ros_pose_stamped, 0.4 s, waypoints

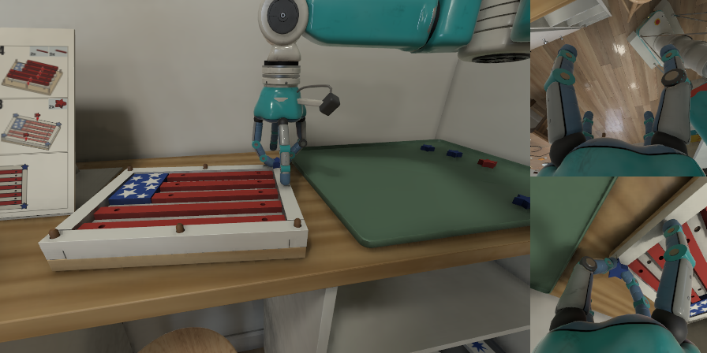R 452 -324 55, 1 0 -100, 55 84 0, 10, tips 0 -11 122, 75 0 122, 0 12 122, -80 0 120. L 331 249 203, 0 0 -100, 0 -100 0, 126, tips 0 73 123, 73 0 123, 0 -73 123, -73 0 123. Base. Head -38 24. Camera 148 -57 203, 72 -56 -41, -62 -79 0
right_pose: {position: {x: 0.4516, y: -0.3237, z: 0.0545}, orientation: {x: 0.286, y: 0.958, z: 0.000, w: 0.007}}
right_gripper: {position: 0.0103}
right_thumb: {thumb_x: 0.0000, thumb_y: -0.0113, thumb_z: 0.1219}
right_index: {index_x: 0.0753, index_y: 0.0000, index_z: 0.1219}
right_middle: {middle_x: 0.0000, middle_y: 0.0124, middle_z: 0.1216}
right_ring: {ring_x: -0.0803, ring_y: 0.0000, ring_z: 0.1203}
left_pose: {position: {x: 0.3310, y: 0.2488, z: 0.2027}, orientation: {x: -1.000, y: 0.000, z: 0.000, w: 0.000}}
left_gripper: {position: 0.1261}
left_thumb: {thumb_x: 0.0000, thumb_y: 0.0727, thumb_z: 0.1231}
left_index: {index_x: 0.0728, index_y: 0.0000, index_z: 0.1231}
left_middle: {middle_x: 0.0000, middle_y: -0.0728, middle_z: 0.1231}
left_ring: {ring_x: -0.0728, ring_y: 0.0000, ring_z: 0.1231}
base: {forward: 0.0000, left: 0.0000, turn_left: 0.000}
head: {pan: -0.663, tilt: 0.420}

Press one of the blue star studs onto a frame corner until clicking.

right_pose: {position: {x: 0.4516, y: -0.3231, z: 0.0541}, orientation: {x: 0.285, y: 0.958, z: -0.001, w: 0.005}}
right_gripper: {position: 0.0133}
right_thumb: {thumb_x: 0.0000, thumb_y: -0.0139, thumb_z: 0.1221}
right_index: {index_x: 0.0753, index_y: 0.0000, index_z: 0.1214}
right_middle: {middle_x: 0.0000, middle_y: 0.0146, middle_z: 0.1219}
right_ring: {ring_x: -0.0816, ring_y: 0.0000, ring_z: 0.1201}
left_pose: {position: {x: 0.3322, y: 0.2485, z: 0.2027}, orientation: {x: -1.000, y: 0.000, z: 0.001, w: 0.000}}
base: {forward: 0.0000, left: -0.0001, turn_left: 0.000}
